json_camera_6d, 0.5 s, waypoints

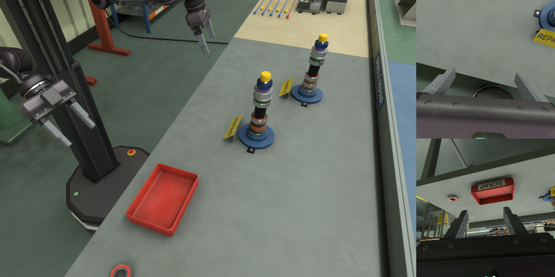R -319 -14 673, 60 75 27, 51 -62 59, 64. L 2 -349 988, 33 70 63, -19 70 -68, 110. Base. Camera 1477, -1 -70 -71
{"right": {"position": [-0.319, -0.014, 0.673], "rotation": [-0.617, 0.216, 0.756, 0.509, -0.623, 0.594], "gripper": 0.064}, "left": {"position": [0.002, -0.349, 0.988], "rotation": [0.926, -0.104, -0.363, -0.189, 0.704, -0.684], "gripper": 0.110}, "base": [0.000, 0.000, 0.000]}

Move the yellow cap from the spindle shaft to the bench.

{"right": {"position": [-0.305, -0.020, 0.635], "rotation": [-0.635, 0.303, 0.710, 0.430, -0.626, 0.651], "gripper": 0.064}, "left": {"position": [-0.004, -0.350, 0.990], "rotation": [0.925, -0.143, -0.353, -0.155, 0.705, -0.692], "gripper": 0.110}, "base": [0.000, 0.000, 0.000]}
